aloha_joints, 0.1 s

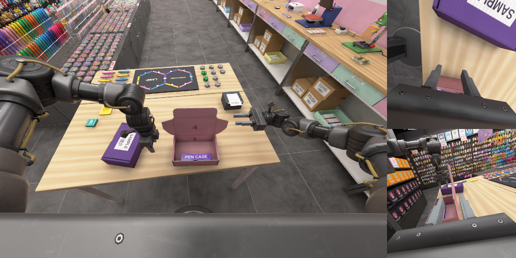R joints 62 46 -103 70 20 67 -109, 550 -210 201, -3 100 0, 100 3 0, 36. L joints 91 27 -115 112 -67 -9 84, 453 197 120, 0 0 -100, 100 3 0, 47. Torso joints 823. Base. Head 0 54. Camera 123 0 709, 59 0 -81, 0 -100 0
[1.583, 0.478, -2.005, 1.955, -1.163, -0.149, 1.473, 0.43, 1.078, 0.806, -1.789, 1.224, 0.345, 1.171, -1.903, 0.32, 0.823, 0.000, 0.000, 0.000, 0.001, 0.943]

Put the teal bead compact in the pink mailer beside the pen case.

[1.607, 0.596, -2.045, 1.878, -1.127, -0.105, 1.281, 0.43, 1.065, 0.797, -1.784, 1.203, 0.350, 1.182, -1.905, 0.32, 0.828, 0.000, 0.000, 0.000, 0.001, 0.943]
